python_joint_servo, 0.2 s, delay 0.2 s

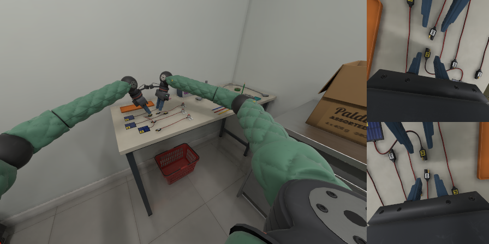R joints 83 47 -74 81 -77 89 118, 904 -299 42, -4 37 -93, 99 12 0, 32. L joints 85 8 -77 72 89 -79 -21, 894 -217 44, 4 -37 -93, -99 -12 0, 32. Torso joints 507. Camera 143 -50 436, 72 -43 -55, -51 -86 0
right.servo_j([1.450, 0.812, -1.300, 1.409, -1.350, 1.554, 2.053])
right.gripper.move(0.032)
left.servo_j([1.483, 0.142, -1.345, 1.250, 1.550, -1.378, -0.374])
left.gripper.move(0.032)
torso.move(0.507)

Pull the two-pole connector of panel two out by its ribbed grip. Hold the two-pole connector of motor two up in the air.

right.servo_j([1.511, 0.814, -1.278, 1.377, -1.321, 1.630, 2.049])
left.servo_j([1.539, 0.165, -1.316, 1.266, 1.595, -1.432, -0.367])
